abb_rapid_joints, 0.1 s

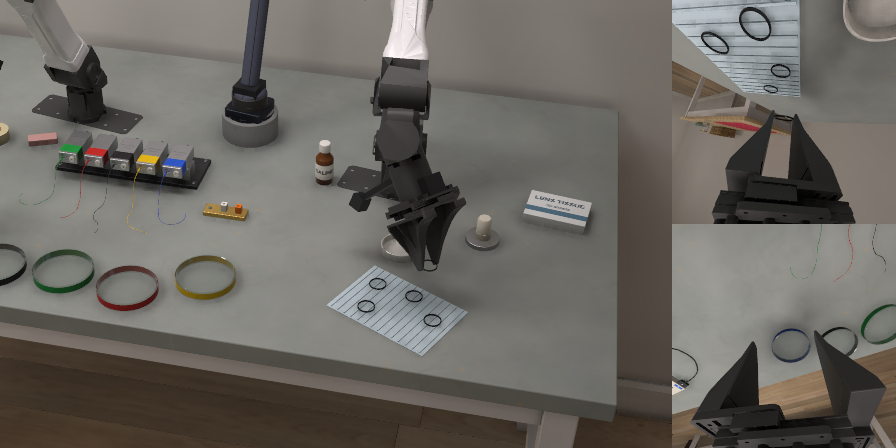R joints -1 27 72 84 88 1, 397 -297 119, -5 3 -100, 3 100 3, 75. L joints -15 -22 141 26 115 33, 308 422 68, 39 55 -74, -83 55 -2, 25. Camera 1544 736 1079, -75 -28 -60, -36 93 2
T_ROB_R: MoveAbsJ [-0.5,27.2,71.8,83.6,88.3,1.0], vmax, fine, tool0;
T_ROB_R: g_MoveTo 75.0;
T_ROB_L: MoveAbsJ [-15.5,-22.2,141.1,25.6,115.5,33.2], vmax, fine, tool0;
T_ROB_L: g_MoveTo 25.2;

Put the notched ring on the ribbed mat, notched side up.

T_ROB_L: MoveAbsJ [-14.3,-18.1,140.4,20.4,111.9,28.1], vmax, fine, tool0;
T_ROB_L: g_MoveTo 23.8;
